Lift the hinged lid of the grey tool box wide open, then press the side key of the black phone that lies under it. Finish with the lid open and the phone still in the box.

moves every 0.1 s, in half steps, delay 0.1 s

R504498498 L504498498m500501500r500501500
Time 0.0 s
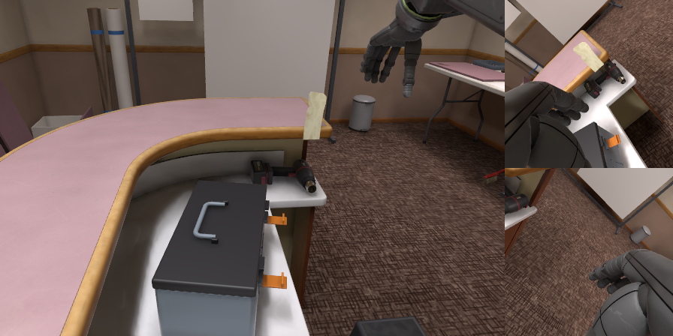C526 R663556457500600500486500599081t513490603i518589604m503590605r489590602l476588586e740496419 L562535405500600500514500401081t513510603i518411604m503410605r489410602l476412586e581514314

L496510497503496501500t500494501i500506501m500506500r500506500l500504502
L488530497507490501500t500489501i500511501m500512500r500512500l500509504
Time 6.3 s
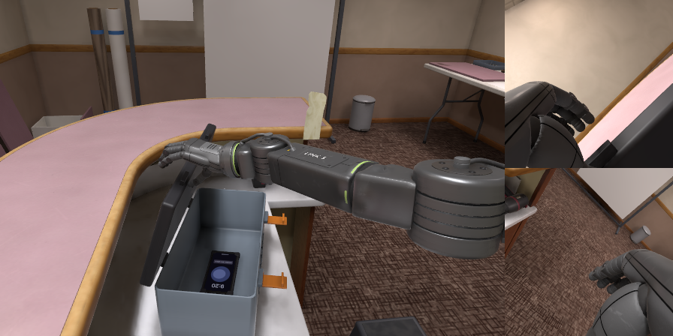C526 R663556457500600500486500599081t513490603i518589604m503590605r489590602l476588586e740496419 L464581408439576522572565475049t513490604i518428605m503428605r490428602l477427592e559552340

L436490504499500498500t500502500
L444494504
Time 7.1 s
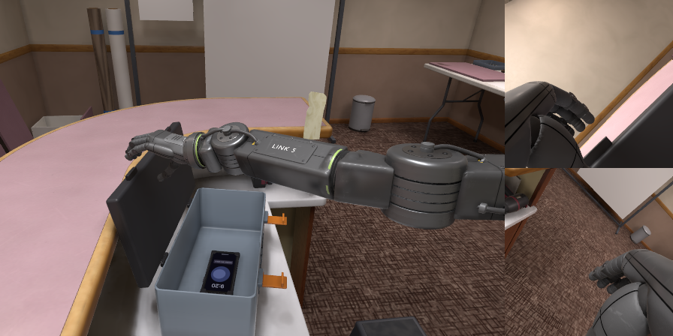C526 R663556458500600500486500599081t513490603i518589604m503590605r489590602l476588586e740496418 L454579409439577521572564475052t512493605i518428605m503428605r490428602l477427592e558553347

L593482491486506471500
L587494496482510462500
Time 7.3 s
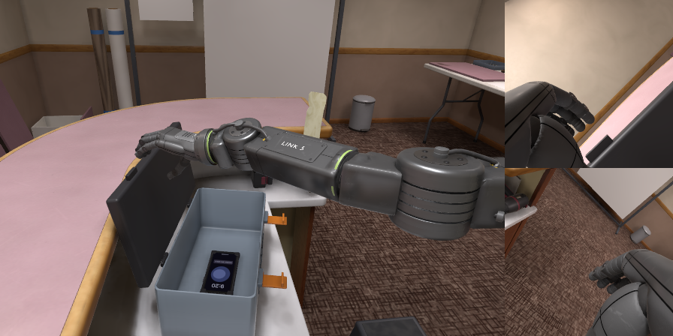C526 R663556457500600500486500599081t513490603i518589604m503590605r489590602l476588586e740496419 L461577408443580520575561474052t512493604i518428605m503428605r490428602l477427592e559552340

L575514504479512457500
L567534515479512455500
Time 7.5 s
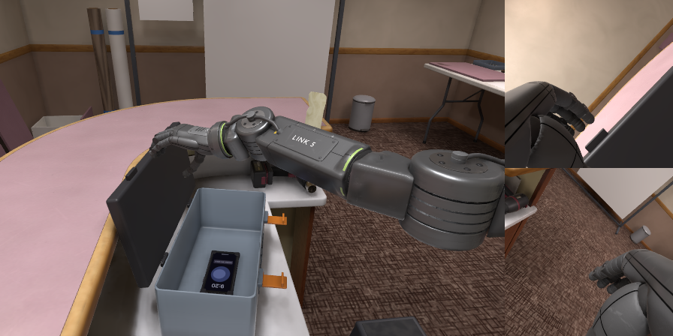C526 R663556457500600500486500599081t513490603i518589604m503590605r489590602l476588586e740496419 L468577408452586517580551469052t512493604i518428605m503428605r490428602l477427592e559551337

L559554523478512453500
L554570530479512452500
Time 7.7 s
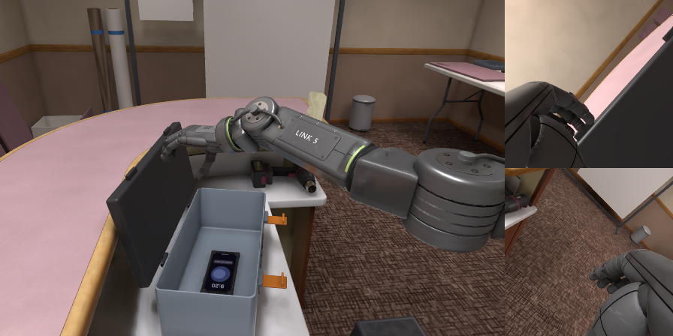C526 R663556457500600500486500599081t513490603i518589604m503590605r489590602l476588586e740496419 L473580409463592513585539464052t512493604i518428605m503428605r490428602l477427592e559551338

L549582534480512454500
L547590538480510454500
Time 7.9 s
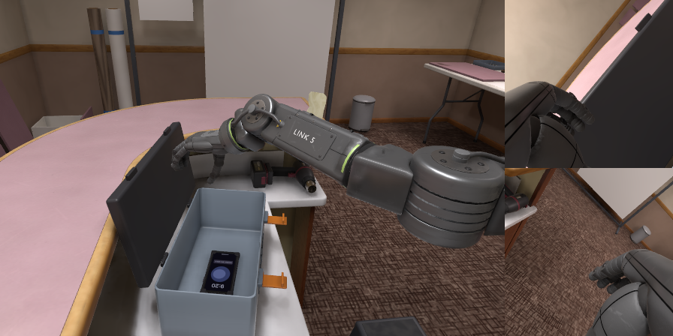C526 R663556457500600500486500599081t513490603i518589604m503590605r489590602l476588586e740496419 L477586411476597509588526459052t512493604i518428605m503428605r490428602l477427592e559551342

L543592539479510457500
L540590538480510458500
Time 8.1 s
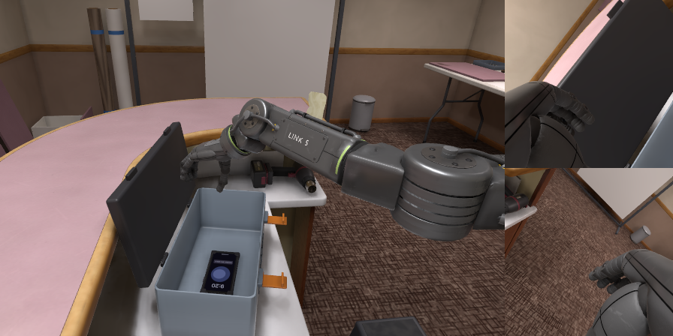C526 R663556457500600500486500599081t513490603i518589604m503590605r489590602l476588586e740496419 L481593414488599504589512456052t512493604i518428605m503428605r490428602l477427592e558553348

L536578534483508464500
L530562526486506471500
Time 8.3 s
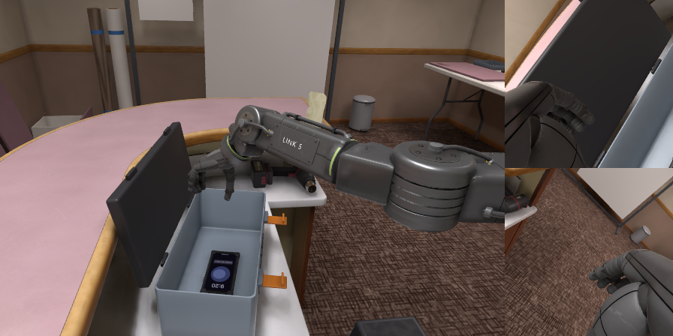C526 R663556457500600500486500599081t513490603i518589604m503590605r489590602l476588586e740496419 L484601417500600499588500453052t512493604i518428605m503428605r490428602l477427592e558555354

L520538515491504482500
hold
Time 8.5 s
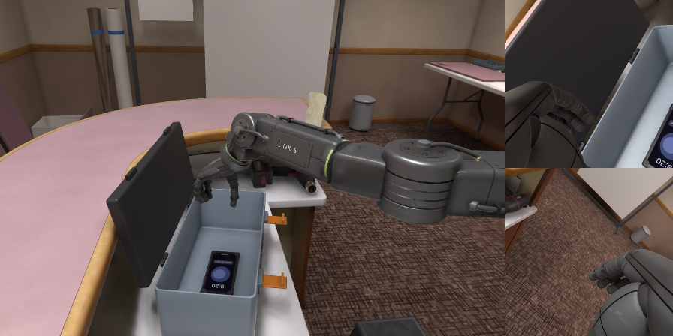C526 R663556458500600500486500599081t513490603i518589604m503590605r489590602l476588586e740496419 L487606420508600495587491452052t512493604i518428605m503428605r490428602l477427592e558556359

L507504501
hold
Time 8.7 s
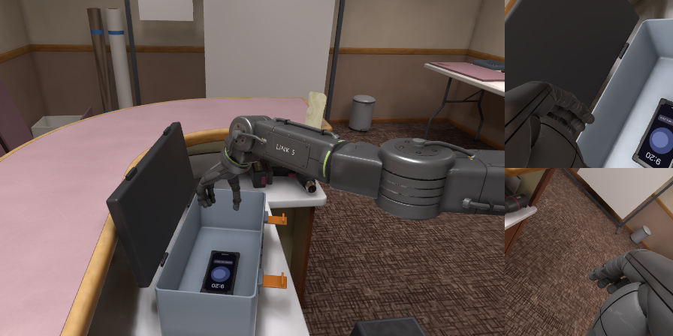C526 R663556458500600500486500599081t513490603i518589604m503590605r489590602l476588586e740496418 L487608420510599494587488451052t512493604i518428605m503428605r490428602l477427592e558556360

L504498498500500500500
hold
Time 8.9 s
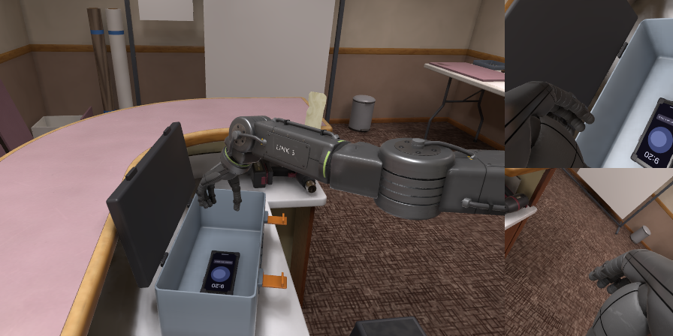C526 R663556457500600500486500599081t513490603i518589604m503590605r489590602l476588586e740496418 L488608420510599494587488451052t512493604i518428605m503428605r490428602l477427592e558556360

hold
hold
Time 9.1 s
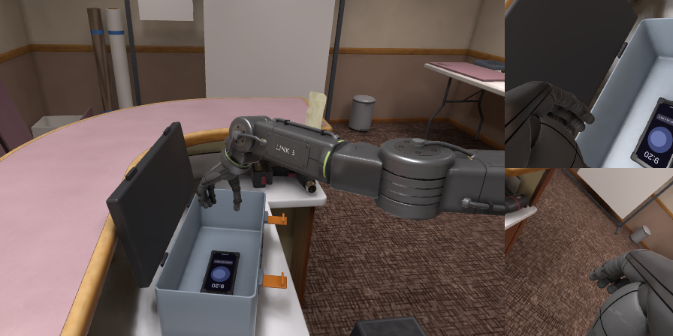C526 R663556457500600500486500599081t513490603i518589604m503590605r489590602l476588586e740496419 L488608420511599494587488451052t512493604i518428605m503428605r490428602l477427592e558556360

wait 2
L505496496
hold
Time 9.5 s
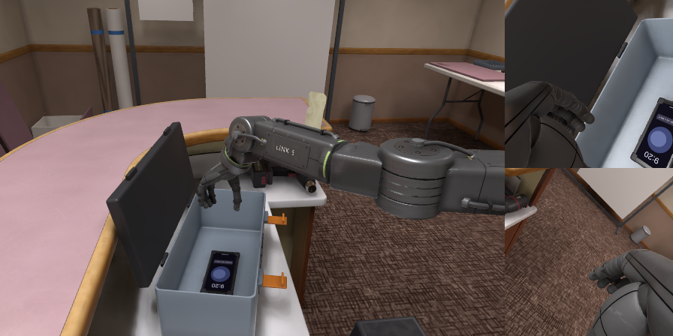C526 R663556457500600500486500599081t513490603i518589604m503590605r489590602l476588586e740496419 L488608420511599494587488451052t512493604i518428605m503428605r490428602l477427592e558556360

hold
hold
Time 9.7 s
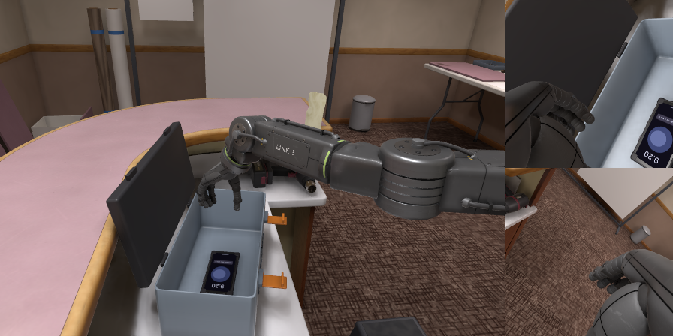C526 R663556457500600500486500599081t513490603i518589604m503590605r489590602l476588586e740496419 L488608420511599494587488451052t512493604i518428605m503428605r490428602l477427592e558556360

L499500503504494500500t500503500i500497500m500497500r500497500l500497500
L493504508510488498500t500509500i500491500m500491500r500492500l500493498
